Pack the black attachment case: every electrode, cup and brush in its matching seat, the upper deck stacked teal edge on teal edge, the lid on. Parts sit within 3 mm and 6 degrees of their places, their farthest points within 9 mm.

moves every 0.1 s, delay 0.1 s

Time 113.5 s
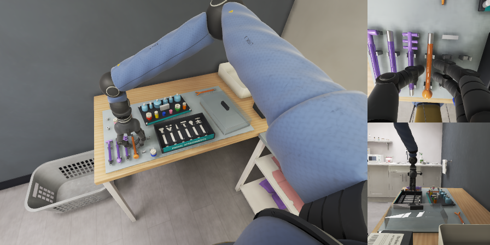C547 R439680383500600500595500533017t500479677i515519678m485519678e534541394

Rt500506500i500495500m500496500
Rt500506500i500495500m500495500
Rt500501499i500499500m500499500
Rt500504498i500498499m500498499
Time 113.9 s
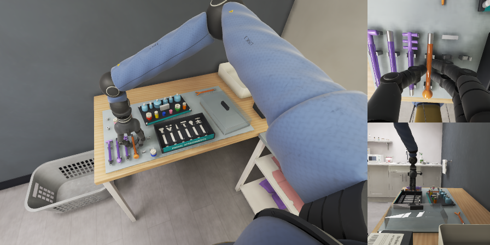C547 R439680383500600500595500533007t500485678i515515679m485515678e534541394

Rt500506497i500496498m500496498
Rt500508497i500494498m500495498
R500495499i500494498
R500489499
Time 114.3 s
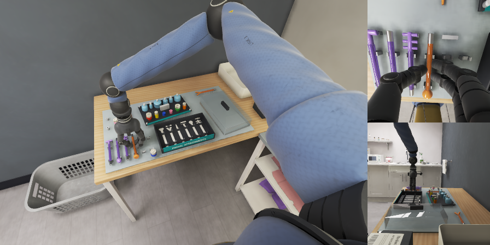C547 R439680383500600500595500533006t500486677i515514678m485515678e534541394

R500481499500502499500m500495498
R502472499500506499500
R504471501500513498500
R509479503500523497500e503492499
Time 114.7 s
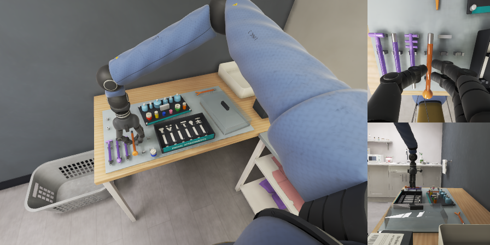C547 R440672383500600500596500527006t500486677i515514678m485515678e535537394

R512490504500532495500
R515496505500539494500
R517498506499542494500e506508502
R518499506498543494500e503497500
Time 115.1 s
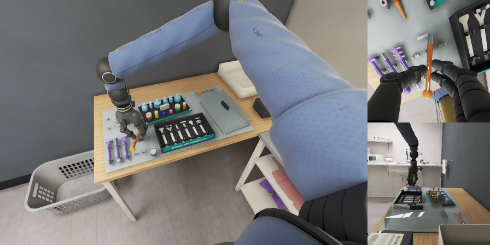C547 R445668386507600498598493479006t500486677i515514678m485515678e537536394

R517499506498543494500e508499501
R517499506497543495500e517511503
R518499506496543496500e519506502
R519499507495543496500e524502502
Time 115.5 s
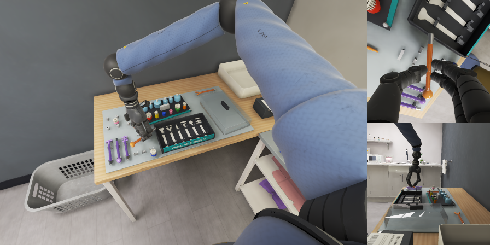C547 R452668388510599490572485432006t500486677i515514678m485515678e542537395

R518498507495543497500e530508502
R519499506495543498500
R519499506494543499500
R520499506494543500500
